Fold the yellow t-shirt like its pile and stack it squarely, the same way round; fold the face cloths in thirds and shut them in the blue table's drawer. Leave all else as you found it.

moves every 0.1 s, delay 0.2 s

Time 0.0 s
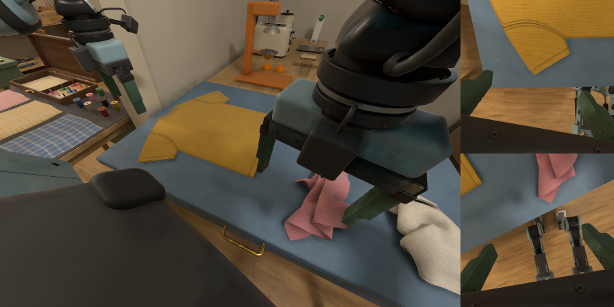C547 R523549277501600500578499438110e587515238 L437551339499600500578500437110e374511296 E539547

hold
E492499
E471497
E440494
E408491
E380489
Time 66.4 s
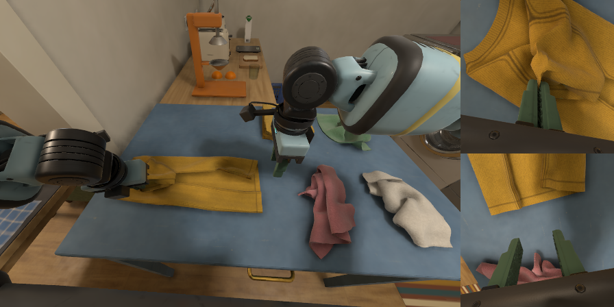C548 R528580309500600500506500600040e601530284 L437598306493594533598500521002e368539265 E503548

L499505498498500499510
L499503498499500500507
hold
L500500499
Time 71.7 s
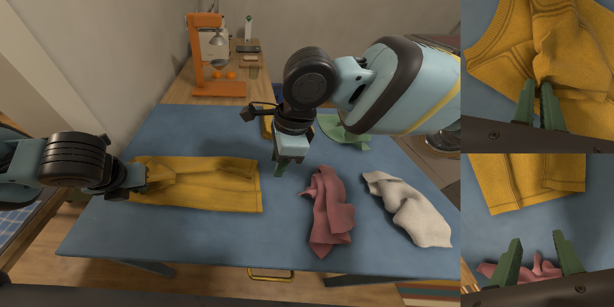C548 R528580309500600500506500600040e601530284 L437600305493595531598500520009e367540264 E503548

hold
L500500499500500500509
hold
L500499499499500500500
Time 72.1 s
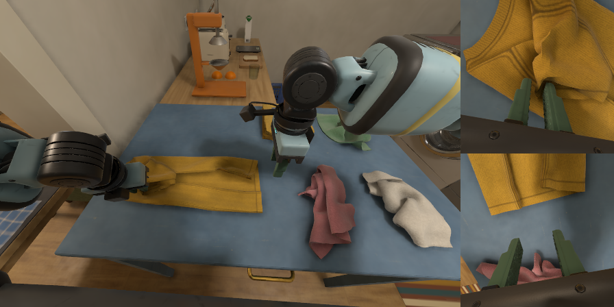C548 R528580309500600500506500600040e601530284 L437600305493595531598500520017e367540264 E503548

L499492495495500499500
L499484492492500498503
L498480490491500498500
L498481490490500498500
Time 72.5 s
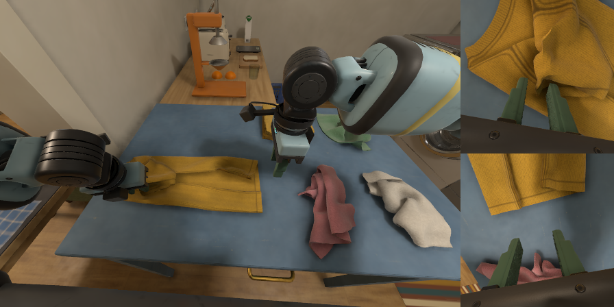C548 R528580309500600500506500600040e601530284 L437599304494596528598500520026e367539264 E503548

L499481490490500498500
L498479490491501498506
L495474490492508499500e497488493
L493470489493514499505
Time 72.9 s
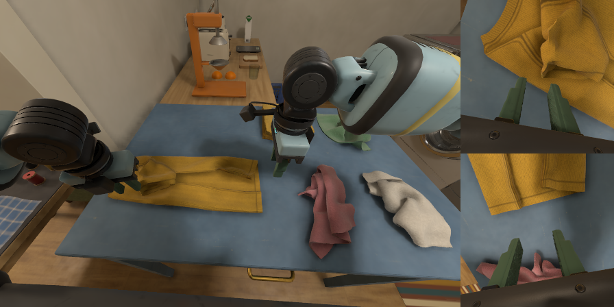C548 R528580309500600500506500600040e601530284 L436590299497599513598500521029e366536262 E503548

L491467489494516500500
L491469490495516500500
L495481494497510500500
hold
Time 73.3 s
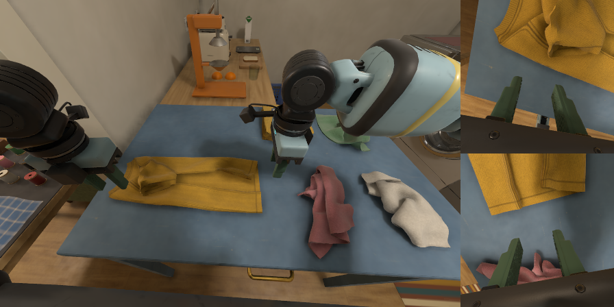C548 R528581309500600500506500600040e601531284 L433578295500600503600500503040e364532259 E503548

L500500500
hold
R500500500500499500500 L502500500
R498501503500493501500 L510502501502500500500
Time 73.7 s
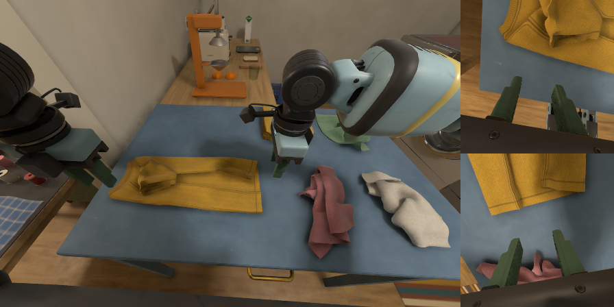C548 R528581309500600500506500600040e601531284 L432573293500600500600500494040e364531258 E503548

R496502506501486501500 L520504501504500500500
R495503507501483501500 L525505501505500501500
R495503508501483500500 L525505502505500501500e514492519
R495503508501483500500 L524505501505500501500
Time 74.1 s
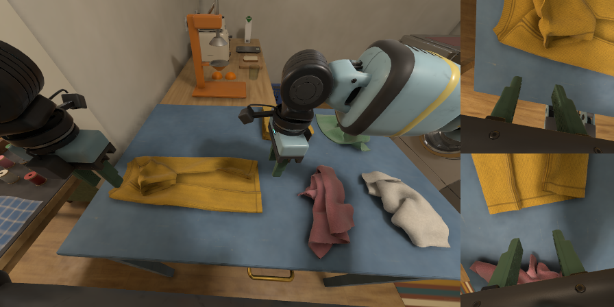C548 R527581311500600501495499600040e600532284 L436574294500600503600500494040e366530261 E503548

R494502507500483501500 L524505501505500500500
R495502507500484501500 L525505501505501500500
R495503507501484501500 L525505502505501500500
R495503507501483501500e496501502 L524505502506500500500
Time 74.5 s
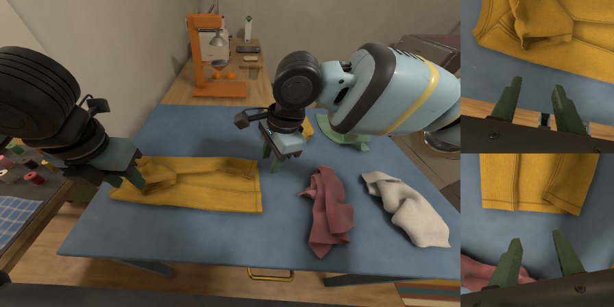C548 R524582314499600501469499595040e598533286 L447576294499599511600502495040e373527270 E503548

R494503506501483501500e495498502 L524504501506500501500
R494502507501483501500e496502502 L524504501505500501500
R495502507501483500500e496503502 L524505501505500500500
R495503507501484500500 L524505502505500500500
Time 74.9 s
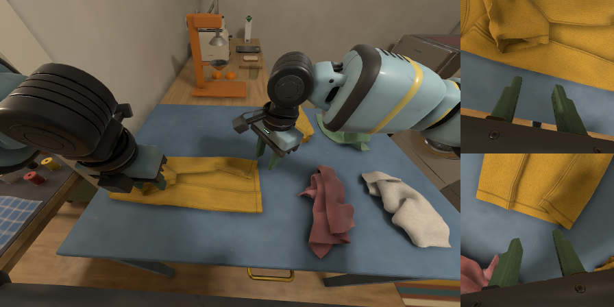C548 R522583317497600501446497584040e596534287 L458578295498598520600503494040e382526279 E503548

R495502507501484501500 L525504502505500500500
R495503507501483501500 L525505501505500500500
R495502507501483501500 L524504501505501501500e528494514
R495503507500483501500 L524504502505501501500
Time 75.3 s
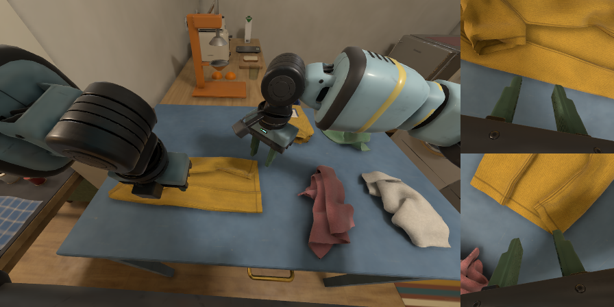C548 R520584320496600502428496570040e593535288 L468580295497597526600504494040e394525287 E503548

R495503507500484501500 L525504502506500500500
R495503507501484500500 L524505501506500500500
R495502507501483500500 L524504501505500500500
R495502506501483501500 L524504501505500501500
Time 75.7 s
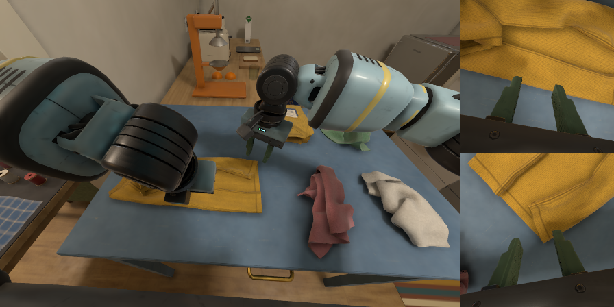C548 R517586323494600501411495546040e591537289 L480582296497594535600506494040e407523293 E503548

R495504506501484501500 L525505502505500501500
R496508504501489501500 L526508501e530501506
R497512502501494501500e500504500 L526511501501500501500e530502505
R498514500501495501500e501504500 L526512501
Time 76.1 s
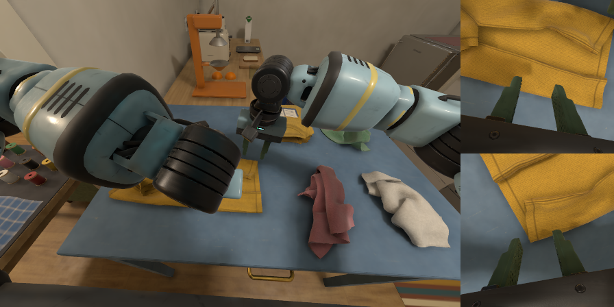C548 R515587326493600500403493522040e588539290 L491585296495591542600507495040e421523297 E503548

R499514500501495501500 L527512501
R498515500500496501500 L526513501500501501500
R498515500500496501500 L526513501
R498515500500496502500 L526513500500500501500
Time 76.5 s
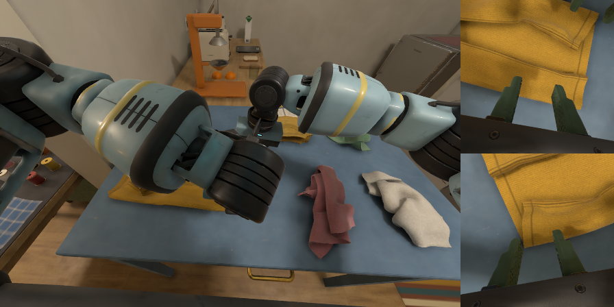C548 R514592326492600501401492512040e588541290 L503589297494590542600509495040e434525299 E503548

R499514500501496502500 L525512500
R502510500 L516509500
R505505500500499500500 L506508500e507500499
R506502500 L502507500e505501499
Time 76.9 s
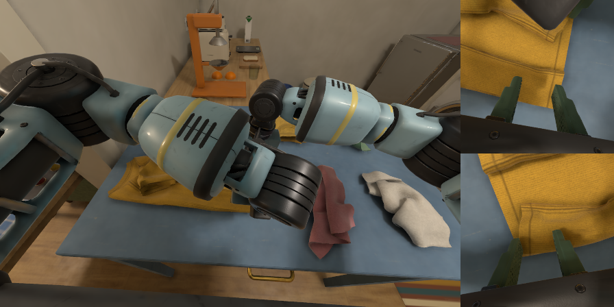C548 R513599326489599501401489506040e588545290 L514595297493590542599510495040e447529299 E503548

R506502499 L501506501
R507502499 L501507501
R507502500 L501507500
R506502500 L502507499
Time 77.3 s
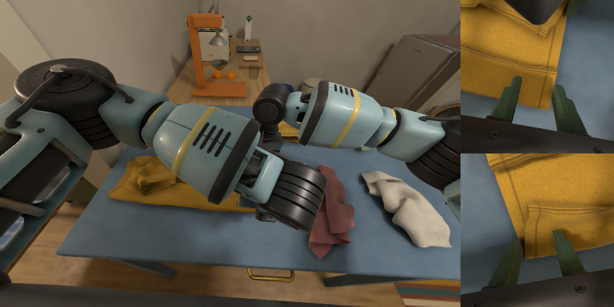C548 R516600326489599501401489505040e590546289 L516598297493590542599510495040e449531299 E503548

R506502499 L502507500
R504503499 L501506500
R501504500 L500505500
R500504500 L500505500
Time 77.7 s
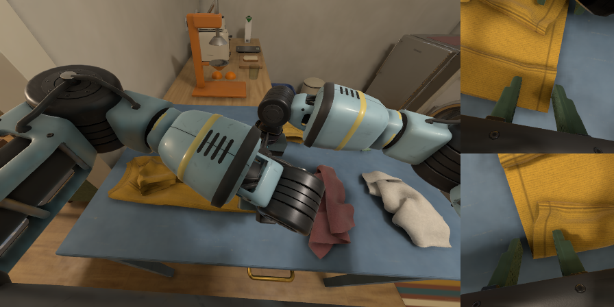C548 R518601326489599501401489505040e593546288 L517601297493590542599510495040e450533299 E503548

R500504500 L500505500
R500504500 L500505500
R500504500 L500504500
L500504500500500501503
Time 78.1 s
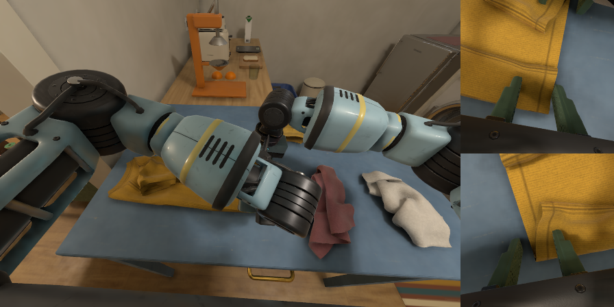C548 R519603326489599501401489505040e593547288 L517603297493590542599510495040e450534299 E503548

L500504500500500501503
hold
L499501501500500500497
hold
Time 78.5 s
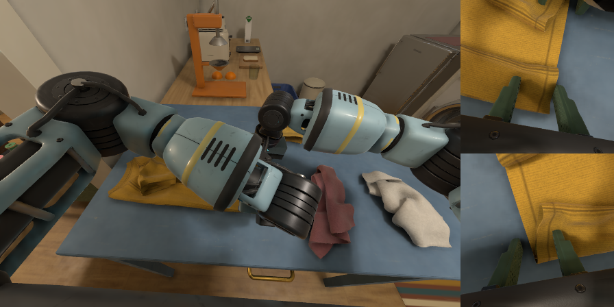C548 R519604326489599501401489505040e593548288 L517604297493590543599510495042e451535299 E503548

hold
L500501500
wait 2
L499501500500500500503
R500501501
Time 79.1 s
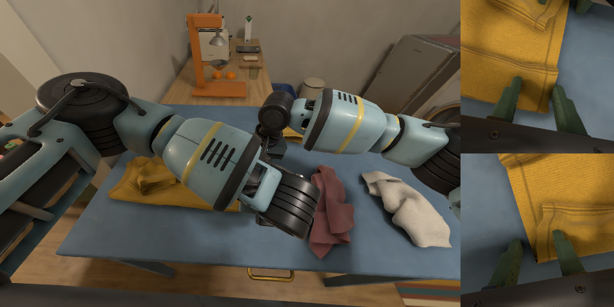C548 R519604326489599501401489505040e593548288 L517604297493590543599510495039e450535299 E503548

hold
R500501500500500500497 L500501500500500501493
R499501500
L499501501500500500490
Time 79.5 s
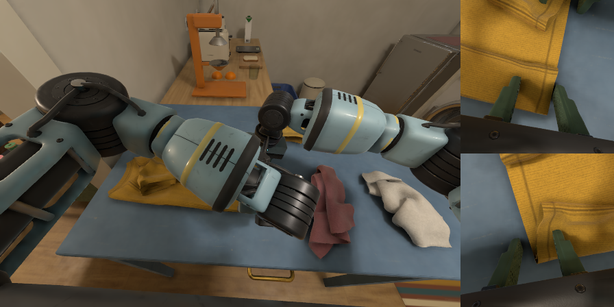C548 R519604326489599501401489505040e593548288 L517604297493590543599510495042e450535299 E503548

R498501500 L498500501
R497501500 L498500501500500500494
R497501500500500500486 L499500500
R498501500500500500484 L499501500500500500495
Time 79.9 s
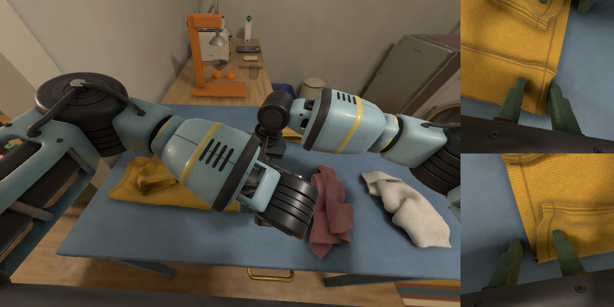C548 R519604326490599501401490505038e592548288 L517605297493590543599510495026e450535299 E503548

R499501500 L498501500
R499501500500500500493 L498501500500500500494
R498501500
R498502500500500500495 L499501501500500500495
